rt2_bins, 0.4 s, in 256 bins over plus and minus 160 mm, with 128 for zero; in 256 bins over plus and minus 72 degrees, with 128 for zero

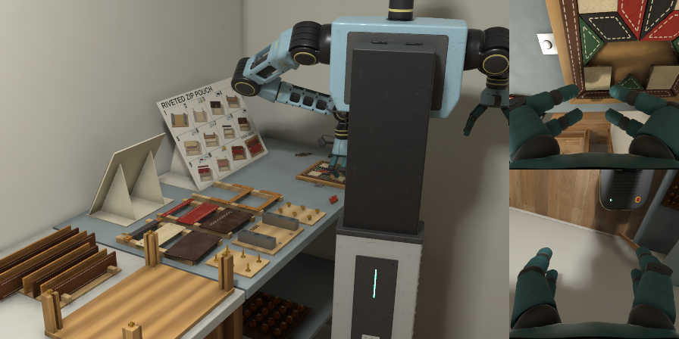R 305 -275 195, 0 0 -100, 0 100 0, 112, tips 19 -66 131, 19 66 131, -19 66 131, -19 -66 131. L 259 136 23, -2 -8 -100, 95 -30 0, 34, tips 19 25 110, 19 -25 110, -19 -23 109, -19 23 109. Base. Camera -1571 -73 739, 90 25 -35, 27 -96 0

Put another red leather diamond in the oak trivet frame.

0 128 128 128 128 128 128 0 128 128 128 128 128 128 128 128 128 128 128 128 73 131 130 128 128 87 177 128 128 128 128 128 128 128 128 128 128 128 128 128 128 128
